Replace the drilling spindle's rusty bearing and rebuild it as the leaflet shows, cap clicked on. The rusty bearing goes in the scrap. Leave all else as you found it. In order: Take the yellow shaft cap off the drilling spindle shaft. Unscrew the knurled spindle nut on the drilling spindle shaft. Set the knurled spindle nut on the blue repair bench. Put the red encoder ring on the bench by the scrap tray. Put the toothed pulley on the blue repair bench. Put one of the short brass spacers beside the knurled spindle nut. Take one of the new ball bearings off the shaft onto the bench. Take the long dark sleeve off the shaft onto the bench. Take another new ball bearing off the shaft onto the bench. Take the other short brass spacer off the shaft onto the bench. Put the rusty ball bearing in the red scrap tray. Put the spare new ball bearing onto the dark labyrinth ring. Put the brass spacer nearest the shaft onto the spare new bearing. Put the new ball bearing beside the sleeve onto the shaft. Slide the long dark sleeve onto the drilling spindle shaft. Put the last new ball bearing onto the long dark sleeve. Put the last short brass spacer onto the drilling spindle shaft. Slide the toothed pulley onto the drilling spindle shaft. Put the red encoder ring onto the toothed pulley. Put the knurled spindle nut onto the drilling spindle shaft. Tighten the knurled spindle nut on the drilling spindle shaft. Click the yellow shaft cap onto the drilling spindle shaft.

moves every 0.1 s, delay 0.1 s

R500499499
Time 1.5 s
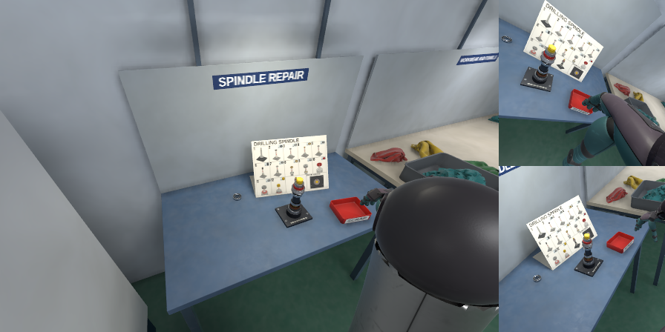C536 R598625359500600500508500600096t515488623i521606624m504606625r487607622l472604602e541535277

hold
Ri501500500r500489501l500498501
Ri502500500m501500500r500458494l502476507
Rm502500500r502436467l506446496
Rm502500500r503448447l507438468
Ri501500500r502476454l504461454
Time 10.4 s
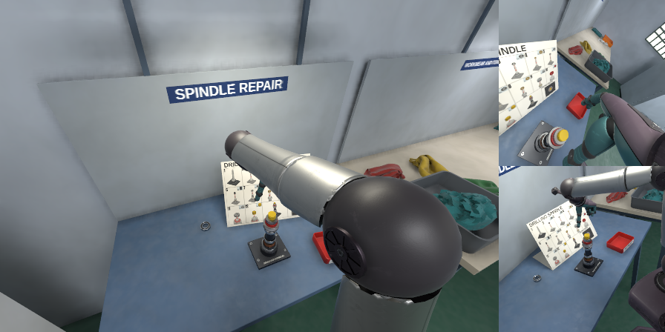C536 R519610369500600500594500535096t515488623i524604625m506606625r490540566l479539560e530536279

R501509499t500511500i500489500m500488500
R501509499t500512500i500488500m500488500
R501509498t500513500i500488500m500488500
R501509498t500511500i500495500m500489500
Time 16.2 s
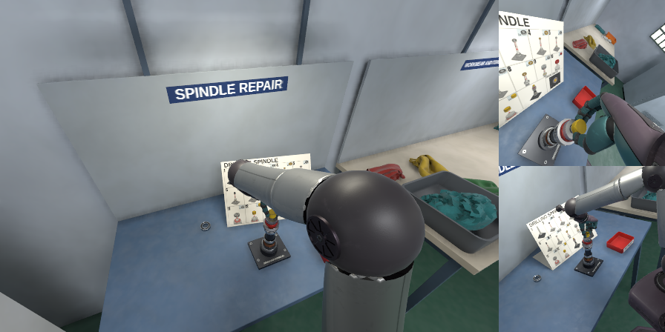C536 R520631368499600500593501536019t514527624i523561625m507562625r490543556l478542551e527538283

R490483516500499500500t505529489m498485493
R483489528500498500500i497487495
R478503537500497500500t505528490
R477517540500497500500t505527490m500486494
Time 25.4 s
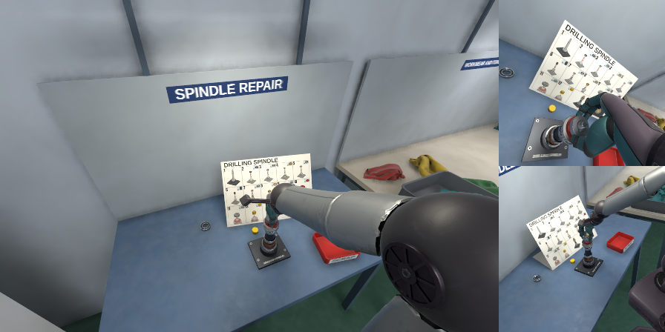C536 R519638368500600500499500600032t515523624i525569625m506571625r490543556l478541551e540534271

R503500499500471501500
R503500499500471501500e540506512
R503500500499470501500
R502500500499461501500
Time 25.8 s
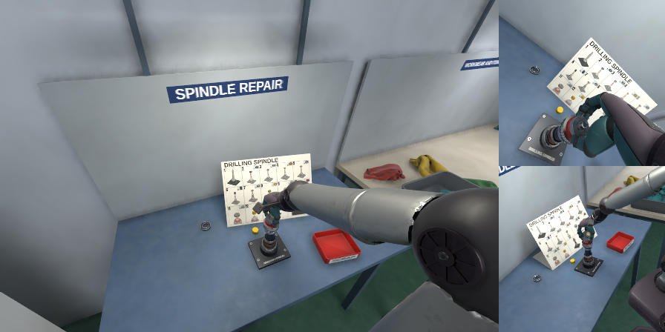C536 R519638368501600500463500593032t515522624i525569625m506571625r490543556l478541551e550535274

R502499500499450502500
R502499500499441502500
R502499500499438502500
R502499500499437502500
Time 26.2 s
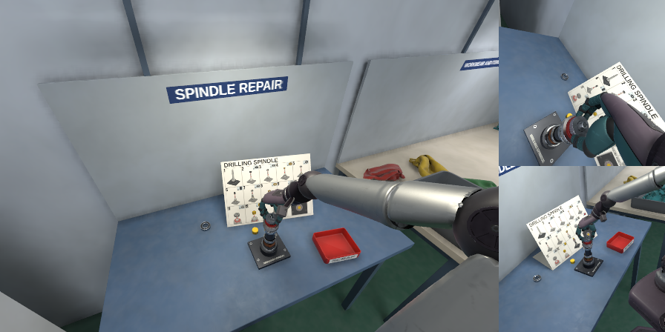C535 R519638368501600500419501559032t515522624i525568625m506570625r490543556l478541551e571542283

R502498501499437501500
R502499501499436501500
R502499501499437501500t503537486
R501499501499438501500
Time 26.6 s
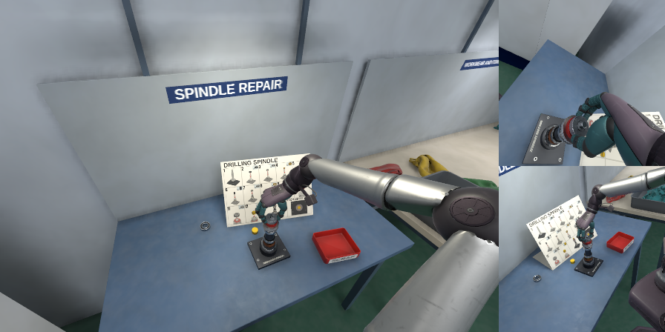C536 R519638367501600500400501494032t515522624i525569625m506571625r490543556l478541551e583559301

R501499501499441500500
R501499500499449499500
R501499500499459499500
R501499500499473500500
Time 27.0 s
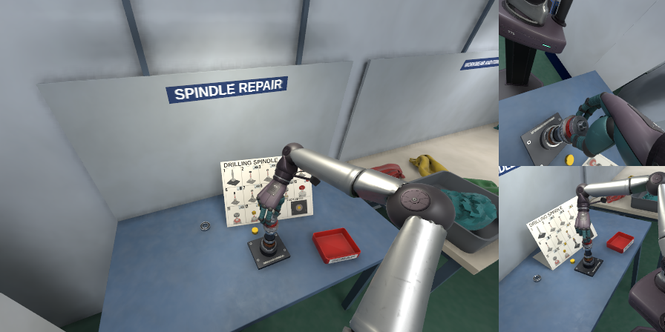C536 R519638367500600501437501422032t516523624i525569625m506571625r490543556l478541551e578571317

hold
hold
hold
Rt501531489i497484495m500484494
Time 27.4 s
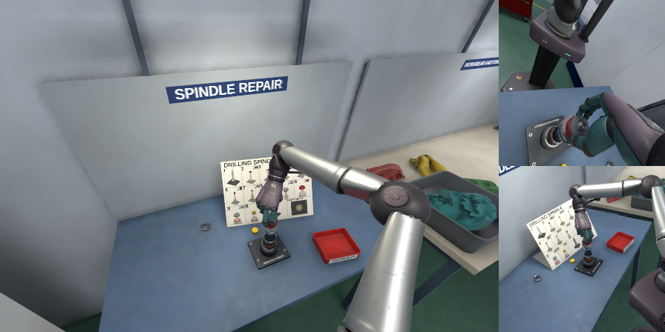C536 R519638367500600500457500410032t516523624i525569625m506571625r490543556l478541551e575573321

Rt500514497i498493499m500493498
R500499500500502499500t500499500i500501500m500501500
Rt500497500i501503500m500503500
Rt500495500i501504500m500504500
R501499499499503500500t499490500i500509500m500509500r500499504l500499503
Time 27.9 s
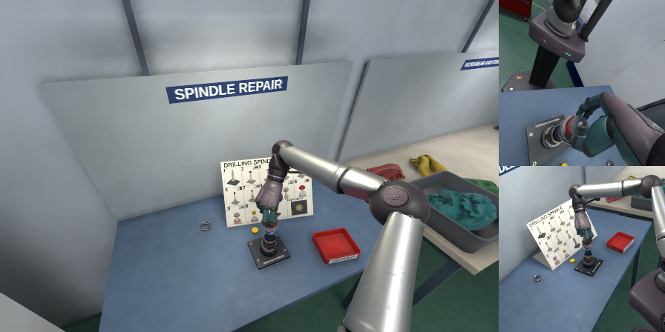C536 R519638368501600501456501410037t516520624i525572625m506574625r490543556l478541551e574573321

R501499499499513500500t499492500i499510500m500509500
R501499498500526500500t499496500i499505500m500504500r500498507l501498506
R501499498500542500500i499501500l500499504
R501499498500553501500m500498500r500500503l500500503
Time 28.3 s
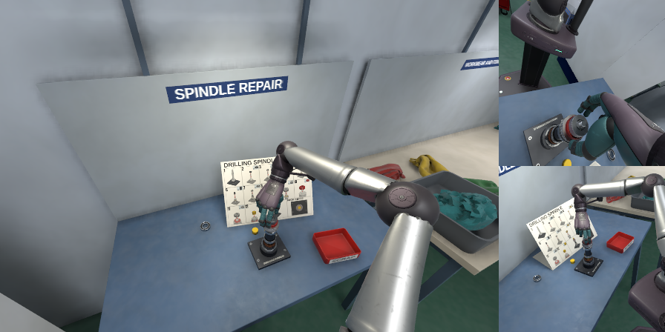C536 R519638367501600500439501421053t515513624i524581625m506582625r490541561l478540555e576572319

R501499499500560501500t500501500r500500502l500500502
R501498499500562501500r500500502
R501499499500563501500r500499503
R501499499500563500500r500500502l501500501
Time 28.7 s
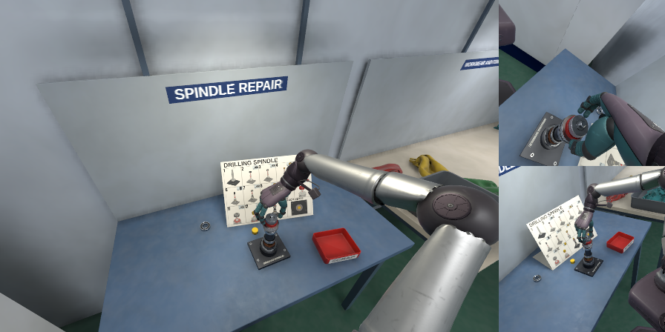C536 R519638368501600499402501481051t515514624i524580625m506580625r490541565l478539558e583561304

R501499499501564500500r500500501l501500501
R500500499501563500500
R500500498501561500500
R501501499501559500500
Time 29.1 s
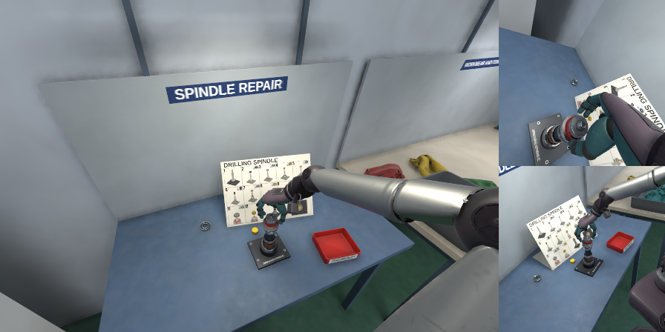C536 R519638368501600499417501556051t515514624i524580625m506580625r490541566l479539559e575545286

R501499499501550500500
R500498499501540500500
R500497499501533500500
R500498499501530500500
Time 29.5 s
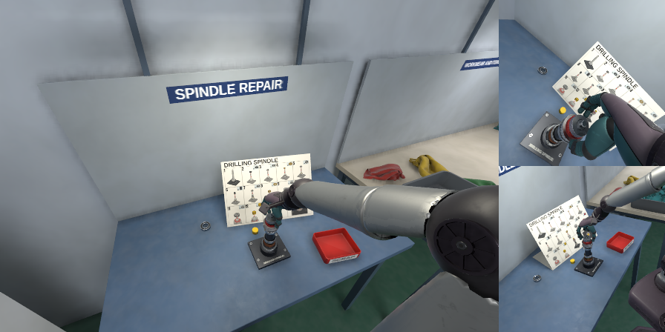C536 R519638368500600498462501593051t515514624i524580625m506580625r490541566l479539559e553535275

R500498499501529500500
R500498499501529500500
R501498499501530500500e482500497
R501498499501530500500
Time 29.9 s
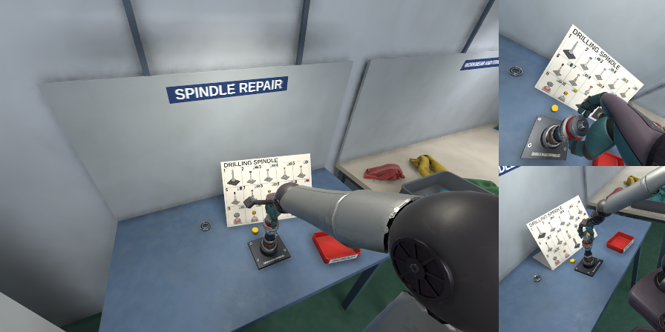C536 R519638368499600499498501600051t515514624i524580625m506580625r490541566l479539559e541534271

R502499500500533500500
R501499500500541499500
R501499500500550499500
R500499500501558499500
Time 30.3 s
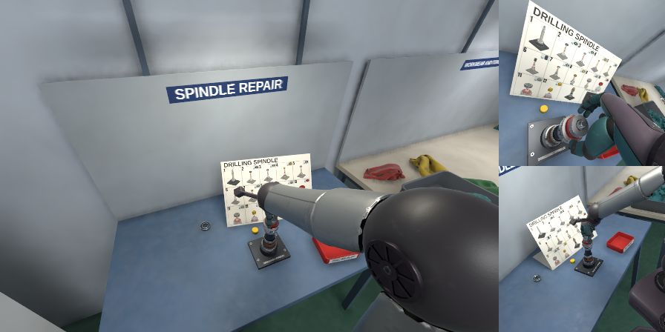C536 R519638368499600499541501591051t515514624i524580625m506580625r490541566l479539559e536534273

R500499500501562500500
R500499499500563500500
R500500498499563500500
R501501498499563500500
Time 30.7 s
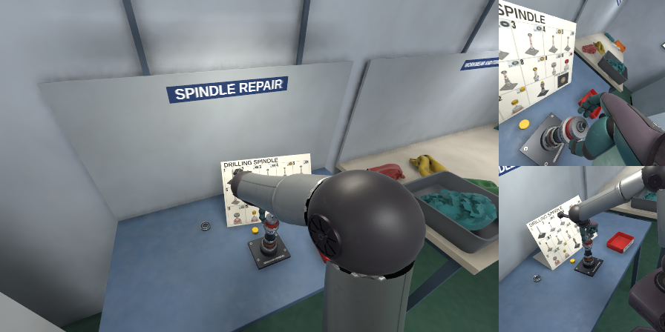C536 R520637368499600501592500538051t515514624i524580625m506580625r490541566l479539559e527538284

R500501498499563500500
R500501498499561500500
R500500498499558501500
R500500498499549501500
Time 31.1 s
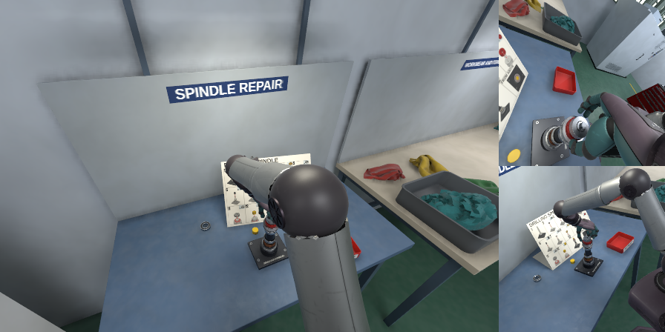C536 R520637368501600502596500472051t515514624i524580625m506580625r490541566l479539559e519546298

R500500498499539501500
R500501498499524501500
hold
R501500499
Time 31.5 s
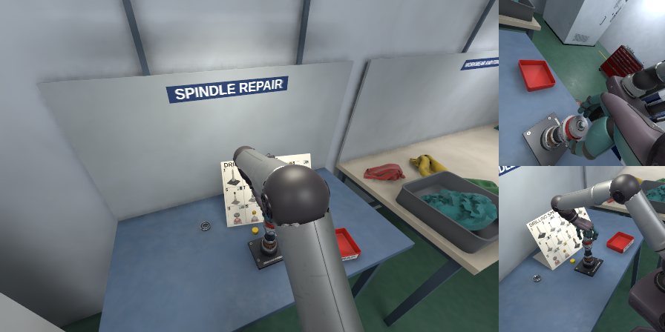C536 R519637367501600501570500428051t515514624i524580625m506580625r490541566l479539559e517552306

R501499499
hold
R501499499500500501500t500505500i500495500m500495500
R501499499500501501500
R502500499i500495500m500495500
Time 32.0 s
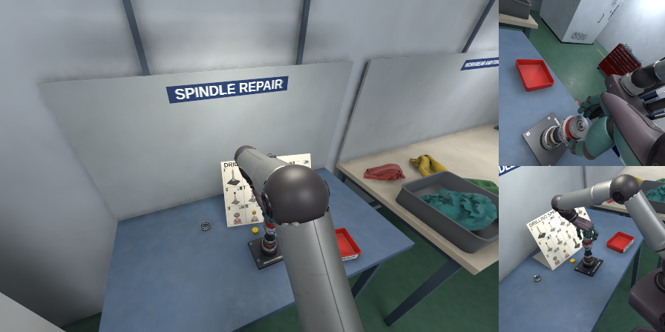C536 R519638368501600500568500426050t515514624i524579625m506579625r490541566l479539559e517553307

R502500499500501501500t500504500i500495500m500495500
Rt500504500i500495500m500495500
Ri500495500m500495500
Rt500499500i500495500m500498500
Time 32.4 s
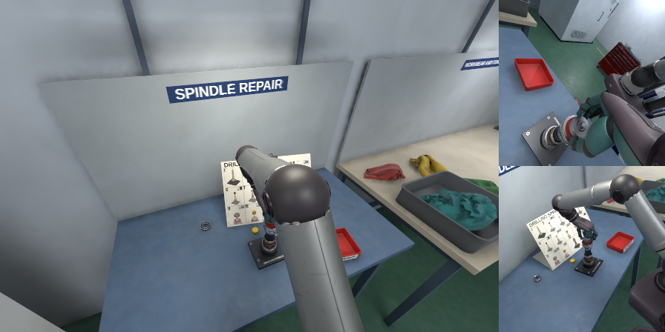C536 R520638368499600500567501426038t515519624i524572625m506573626r490541566l479539559e518553307

Rt500501500i500499500
Rt500511498i499495499m500495498r500500499l500500499
Rt501521495i498491497m500490496r500500497l500500497
Rt502527493i498488497m500487496
Rt501522494i499490497m500489496r500500497
R500499499500498500500t501517496i499492498m499491497r500500497l501501498
